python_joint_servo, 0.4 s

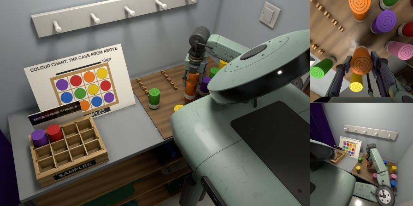R joints 91 108 -63 122 -60 101 82, 546 -145 934, 0 0 -100, -69 -72 0, 50. Torso joints 545. Base. Camera -128 406 1709, 60 -32 -73, -45 -89 2
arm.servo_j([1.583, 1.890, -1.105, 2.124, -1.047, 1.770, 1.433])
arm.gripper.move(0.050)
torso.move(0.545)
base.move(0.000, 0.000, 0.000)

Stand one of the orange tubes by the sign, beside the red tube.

arm.servo_j([1.361, 2.000, -1.008, 2.139, -0.891, 1.767, 1.735])
arm.gripper.move(0.042)
